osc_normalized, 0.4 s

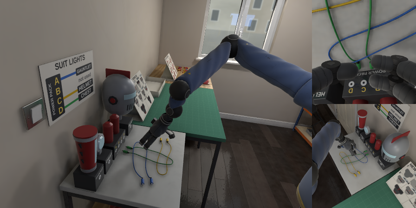R 807 -287 101, 47 -9 -88, 21 98 1, 16, tips 0 -20 159, 15 19 160, -15 19 160. Base. Camera 564 514 707, 23 -88 -41, -95 -29 8

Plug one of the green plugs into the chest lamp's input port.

[0.431, 0.041, -0.328, 0.000, 0.000, 0.000, 0.78, 0.000, 0.000, 0.000, 0.000, 0.000, 0.000, 0.000, 0.000, 0.000, 0.000, 0.000, 0.000]
